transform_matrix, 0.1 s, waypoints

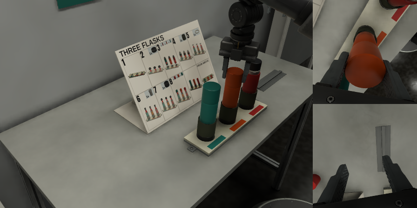R 438 -381 272, 0 0 -100, -100 3 0, 56. L 403 102 197, 0 0 -100, -98 -18 0, 53. Base. Camera 115 932 687, 48 -66 -58, -81 -59 0
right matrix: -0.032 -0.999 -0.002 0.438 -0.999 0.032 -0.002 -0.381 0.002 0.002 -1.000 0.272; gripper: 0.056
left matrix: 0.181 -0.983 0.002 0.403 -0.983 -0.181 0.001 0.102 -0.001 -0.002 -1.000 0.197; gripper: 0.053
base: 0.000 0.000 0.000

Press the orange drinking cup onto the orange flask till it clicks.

right matrix: -0.035 -0.999 0.006 0.438 -0.999 0.035 -0.003 -0.381 0.003 -0.006 -1.000 0.271
left matrix: 0.180 -0.984 -0.003 0.403 -0.984 -0.180 -0.007 0.102 0.006 0.004 -1.000 0.194; gripper: 0.041
